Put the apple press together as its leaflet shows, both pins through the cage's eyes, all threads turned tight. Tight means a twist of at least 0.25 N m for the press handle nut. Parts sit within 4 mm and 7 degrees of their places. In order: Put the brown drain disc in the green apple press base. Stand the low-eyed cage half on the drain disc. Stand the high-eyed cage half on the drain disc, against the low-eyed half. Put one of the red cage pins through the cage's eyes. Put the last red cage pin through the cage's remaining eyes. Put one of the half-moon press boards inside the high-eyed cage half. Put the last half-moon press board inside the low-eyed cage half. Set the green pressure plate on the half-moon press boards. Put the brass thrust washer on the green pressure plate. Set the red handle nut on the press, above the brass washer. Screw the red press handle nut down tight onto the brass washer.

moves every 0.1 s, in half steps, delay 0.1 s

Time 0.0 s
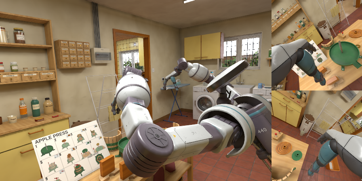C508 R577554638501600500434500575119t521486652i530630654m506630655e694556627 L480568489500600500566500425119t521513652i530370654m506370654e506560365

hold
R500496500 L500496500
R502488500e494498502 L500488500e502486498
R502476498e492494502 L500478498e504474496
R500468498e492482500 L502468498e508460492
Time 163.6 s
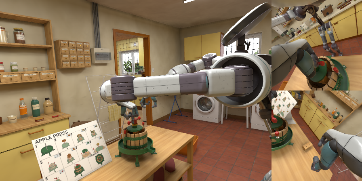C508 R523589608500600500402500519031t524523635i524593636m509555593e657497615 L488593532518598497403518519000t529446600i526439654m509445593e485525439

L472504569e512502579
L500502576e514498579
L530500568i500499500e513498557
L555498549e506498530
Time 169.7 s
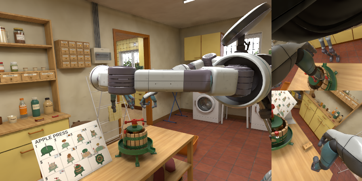C508 R523590608500600499402500519031t524523635i524593636m509555593e657497615 L477564512517598496403518519104t522505654i529377656m505384656e486514423

hold
hold
hold
hold
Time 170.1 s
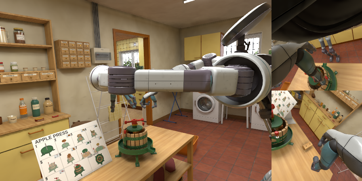C508 R523590608500600499402500519031t524523635i524593636m509555593e657497615 L477564512517598496403518519119t522513652i530370653m505370655e486514423

hold
hold
hold
hold
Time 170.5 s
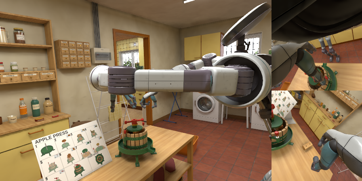C508 R523590608500600499402500519031t524523635i524593636m509555593e657497615 L477564512517598496403518519119t522513652i530370653m505370655e486514423

hold
hold
hold
hold
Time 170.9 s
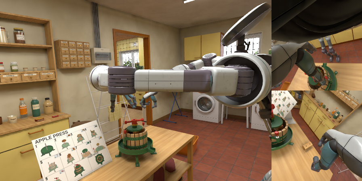C508 R523590608500600499402500519031t524523635i524593636m509555593e657497615 L477564512517598496403518519119t522513652i530370653m505370655e486514423

done
